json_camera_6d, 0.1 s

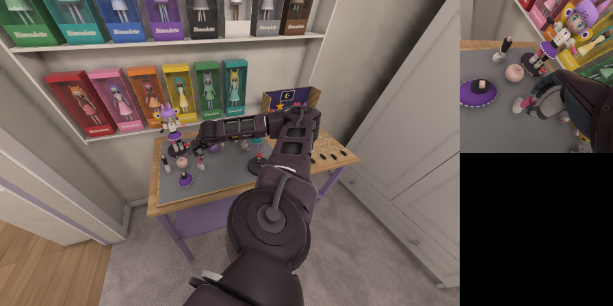R -130 15 658, 0 72 69, -61 -55 58, 24, tips 13 22 104, 19 58 105, 5 58 105, -8 34 55, -18 33 50. Base. Head -68 43. Camera 1350, 0 -73 -69
{"arm": {"position": [-0.130, 0.015, 0.658], "rotation": [-0.795, 0.422, -0.436, -0.606, -0.547, 0.577], "gripper": 0.024, "thumb": [0.013, 0.022, 0.104], "index": [0.019, 0.058, 0.105], "middle": [0.005, 0.058, 0.105], "ring": [-0.008, 0.034, 0.055], "little": [-0.018, 0.033, 0.050]}, "base": [0.000, 0.000, 0.000], "head": [-1.184, 0.756]}

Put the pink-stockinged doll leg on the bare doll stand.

{"arm": {"position": [-0.131, 0.019, 0.662], "rotation": [-0.795, 0.421, -0.437, -0.607, -0.547, 0.576], "gripper": 0.025, "thumb": [0.013, 0.020, 0.104], "index": [0.019, 0.058, 0.105], "middle": [0.005, 0.057, 0.105], "ring": [-0.008, 0.034, 0.055], "little": [-0.017, 0.033, 0.050]}, "base": [0.000, 0.000, 0.000], "head": [-1.183, 0.756]}
